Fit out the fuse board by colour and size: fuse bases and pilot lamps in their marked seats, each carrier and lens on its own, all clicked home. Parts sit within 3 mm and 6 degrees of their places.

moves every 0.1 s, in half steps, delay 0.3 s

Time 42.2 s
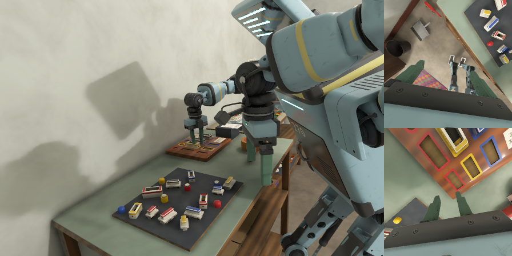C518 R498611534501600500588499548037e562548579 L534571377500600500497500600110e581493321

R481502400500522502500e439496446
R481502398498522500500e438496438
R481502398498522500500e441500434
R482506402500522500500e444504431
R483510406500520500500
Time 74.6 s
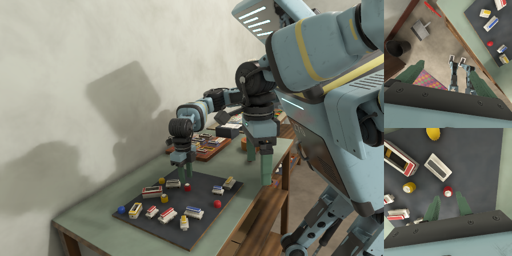C518 R484621463500600500556500583038e523557528 L534571377500600500497500600110e581493321

R500510500
R502520498
R504524497
R502524500
R500524500
R500524500
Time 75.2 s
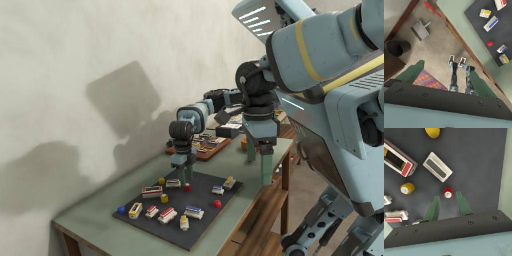C518 R484624462500600500556500583038e523558528 L534571377500600500497500600110e581493321

R500518500
R500512500
hold
hold
R500500500500500500462
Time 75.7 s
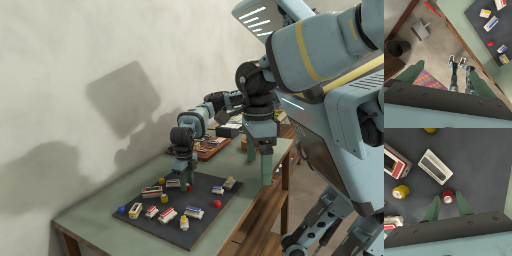C518 R484630462500600500556500583038e523562527 L534571377500600500497500600110e581493321

hold
hold
hold
hold
hold
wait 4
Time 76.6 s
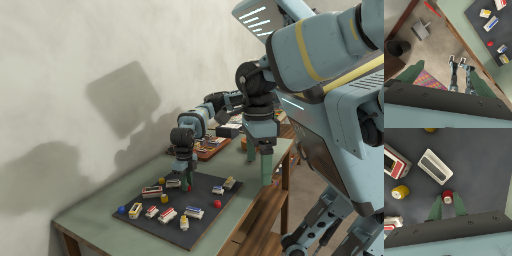C518 R484630462500600500556500583024e523562527 L534571377500600500497500600110e581493321

R500472500
R499444504
R495422517
R494422536
R488434565
R484458590
R481476605e529480570
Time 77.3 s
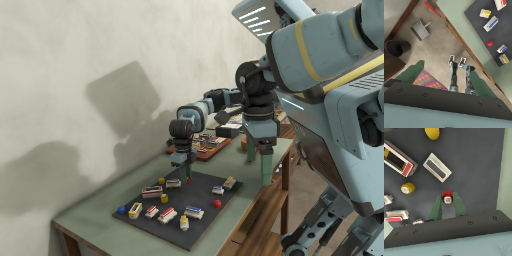C518 R484620464500600500556500583024e523557529 L534571377500600500497500600110e581493321

R479488608e533484567
R480496610
R482498609
R481498607
R479500608
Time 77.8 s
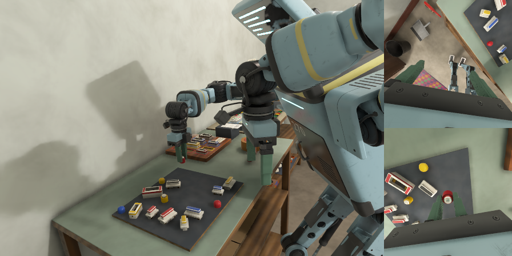C518 R480609487500600500556500583024e529550546 L534571377500600500497500600110e581492321

R479500608
R481500607
R482500609
R480502610
R479502608
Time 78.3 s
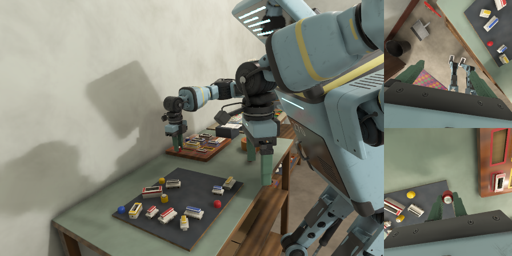C518 R475609519500600500556500583024e540550561 L534571377500600500497500600110e581492321

R479504608e515494514
R481510607
R481516605
R483530595
R486540578
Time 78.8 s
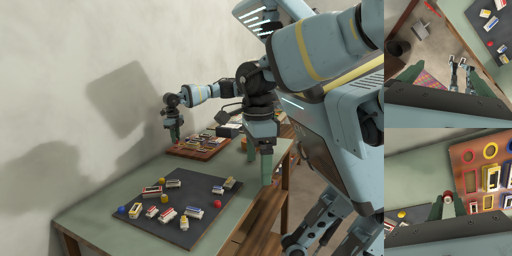C518 R470609546500600500556500583024e544550565 L534571377500600500497500600110e581492321

R491548549
R496550521
R498542502
R500530500
R500516500
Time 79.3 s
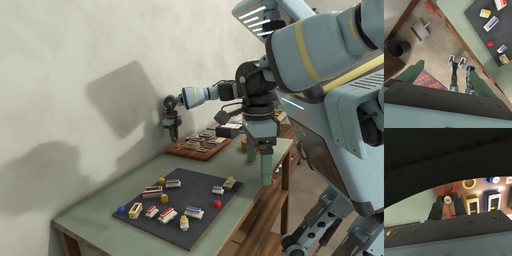C518 R467619568500600499556500583024e542555563 L534571377500600500497500600110e581492321

R500508500
R500504498
hold
hold
hold
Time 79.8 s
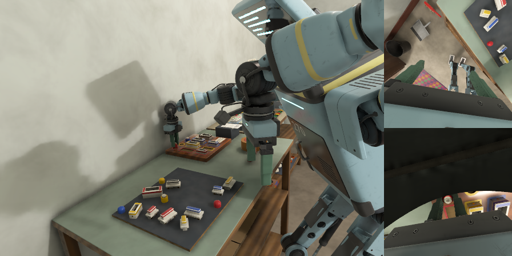C518 R466625569500600500556500583024e542557562 L534571377500600500497500600110e581492321

R500502500
R498504500500502502500
R498510500
R500514500
hold
hold
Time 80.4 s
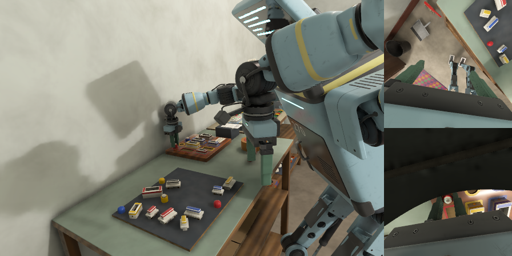C518 R466626569499600500557500582024e542558562 L534571377500600500497500600110e581492321

hold
R500514500
R502526500
R502534500
R502540500
hold
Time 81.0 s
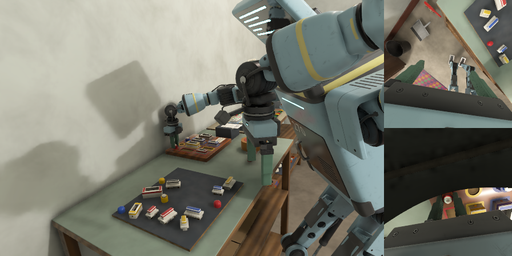C518 R466627569499600500557500582024e542558562 L534571377500600500497500600110e581492321

R502536500
R502518500
R502502500
R502496500
R500492498
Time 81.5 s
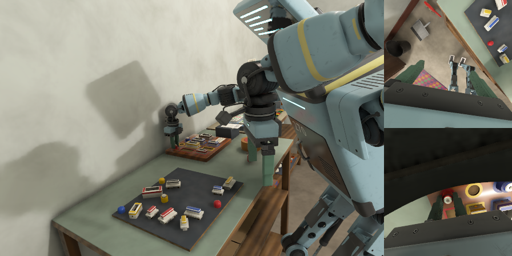C518 R466628569498600501557500582024e542559562 L534571377500600500497500600110e581492321

hold
hold
hold
R500492500500498498511
hold
hold
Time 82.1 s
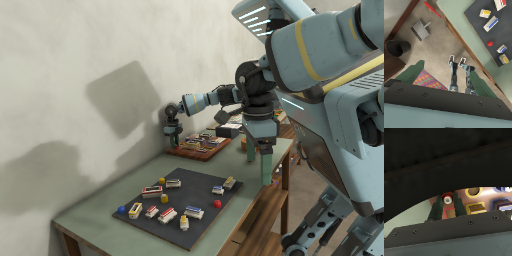C518 R466628569499600500557500582024e542558562 L534571377500600500497500600110e581492321

hold
R502498500
R502474498
R501448494500500500503
R500438467
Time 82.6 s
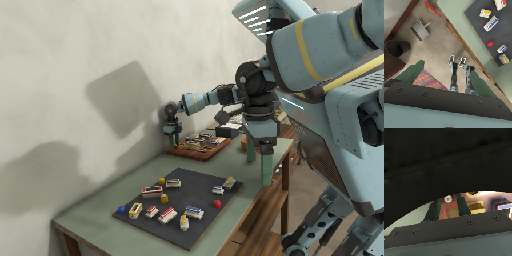C518 R466626569500600500556500583035e542558562 L534571377500600500497500600110e581492321

R499442437
R498458411
R498474399e488484488
R498488392e482488481
R496492393
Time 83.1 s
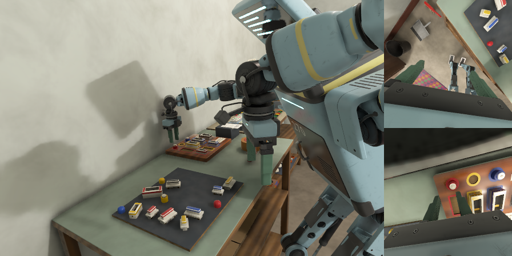C518 R466614562500600500556500583038e543553564 L534571377500600500497500600110e581492321

R498498392
R498500392
R499502394
R496500393
R496500393
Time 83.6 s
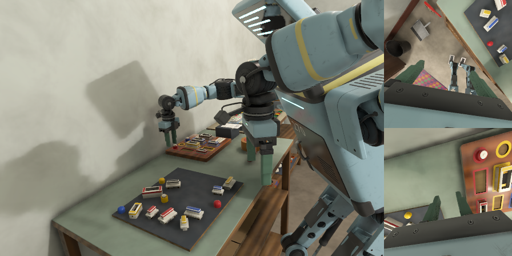C518 R465610531500600500556500583038e536551556 L534571377500600500497500600110e581492321

R498500391
R498502392
R499500394
R496500393
R496500393
